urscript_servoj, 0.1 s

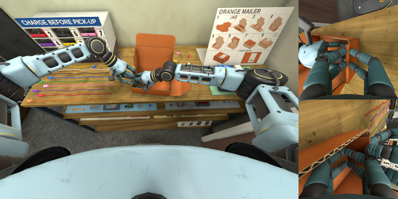R joints 74 33 -95 100 77 -31 0, 491 62 873, 24 70 -67, 28 61 74, 0, tips 18 -11 132, 19 -1 126, -19 4 130, -19 -9 130. L joints 83 47 -90 98 110 -65 -54, 477 85 920, -6 -52 -85, 11 84 -53, 5, tips 19 10 129, 19 -11 130, -19 -11 130, -19 9 129. Torso joints 670. Base. Camera 118 -2 1351, 48 -1 -88, -2 -100 0
servoj([1.2834, 0.5727, -1.6510, 1.7411, 1.3413, -0.5464, -0.0029]) # right
rq_move(255) # right
set_thumb([0.018, -0.011, 0.132]) # right
set_index([0.019, -0.001, 0.126]) # right
set_middle([-0.019, 0.004, 0.130]) # right
set_ring([-0.019, -0.009, 0.130]) # right
servoj([1.4517, 0.8217, -1.5710, 1.7040, 1.9134, -1.1260, -0.9344]) # left
rq_move(244) # left
set_thumb([0.019, 0.010, 0.129]) # left
set_index([0.019, -0.011, 0.130]) # left
set_middle([-0.019, -0.011, 0.130]) # left
set_ring([-0.019, 0.009, 0.129]) # left
set_torso([0.670])
set_base([0.000, 0.000, 0.0000])

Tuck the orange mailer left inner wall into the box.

servoj([1.2802, 0.5654, -1.6513, 1.7364, 1.3303, -0.5424, 0.0100]) # right
set_thumb([0.018, -0.004, 0.130]) # right
set_index([0.019, 0.003, 0.128]) # right
set_middle([-0.019, 0.002, 0.128]) # right
set_ring([-0.019, -0.006, 0.129]) # right
servoj([1.3717, 0.8517, -1.5358, 1.6771, 1.9883, -1.0755, -1.0452]) # left
rq_move(254) # left
set_thumb([0.019, 0.009, 0.128]) # left
set_index([0.019, -0.008, 0.130]) # left
set_middle([-0.019, -0.007, 0.128]) # left
set_ring([-0.019, 0.004, 0.128]) # left
set_base([0.000, 0.000, 0.0001])
